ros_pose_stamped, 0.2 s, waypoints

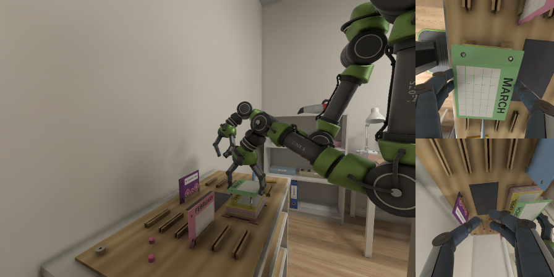R 599 -57 186, 0 50 -87, -100 0 0, 14, tips 0 -16 146, 12 15 146, -12 15 146. L 447 89 100, 0 -1 -100, 100 0 0, 99, tips 0 58 146, 12 -58 147, -12 -58 147. Base. Camera 242 731 357, 48 -87 -11, -88 -48 -3
right_pose: {position: {x: 0.5991, y: -0.0572, z: 0.1856}, orientation: {x: -0.684, y: 0.682, z: 0.181, w: 0.182}}
right_gripper: {position: 0.0144}
right_thumb: {thumb_x: 0.0000, thumb_y: -0.0163, thumb_z: 0.1456}
right_index: {index_x: 0.0115, index_y: 0.0153, index_z: 0.1464}
right_middle: {middle_x: -0.0115, middle_y: 0.0151, middle_z: 0.1463}
left_pose: {position: {x: 0.4469, y: 0.0886, z: 0.1003}, orientation: {x: 0.709, y: 0.705, z: -0.003, w: 0.001}}
left_gripper: {position: 0.0992}
left_thumb: {thumb_x: 0.0000, thumb_y: 0.0582, thumb_z: 0.1462}
left_index: {index_x: 0.0115, index_y: -0.0581, index_z: 0.1471}
left_middle: {middle_x: -0.0115, middle_y: -0.0581, middle_z: 0.1473}
base: {forward: 0.0000, left: 0.0000, turn_left: 0.000}

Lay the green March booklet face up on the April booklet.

right_pose: {position: {x: 0.5992, y: -0.0571, z: 0.1855}, orientation: {x: -0.684, y: 0.682, z: 0.181, w: 0.182}}
right_thumb: {thumb_x: 0.0000, thumb_y: -0.0162, thumb_z: 0.1457}
right_index: {index_x: 0.0115, index_y: 0.0147, index_z: 0.1462}
right_middle: {middle_x: -0.0115, middle_y: 0.0145, middle_z: 0.1462}
left_pose: {position: {x: 0.4468, y: 0.0887, z: 0.0960}, orientation: {x: 0.709, y: 0.705, z: -0.003, w: 0.001}}
left_gripper: {position: 0.0843}
left_thumb: {thumb_x: 0.0000, thumb_y: 0.0405, thumb_z: 0.1473}
left_index: {index_x: 0.0115, index_y: -0.0430, index_z: 0.1481}
left_middle: {middle_x: -0.0115, middle_y: -0.0439, middle_z: 0.1484}
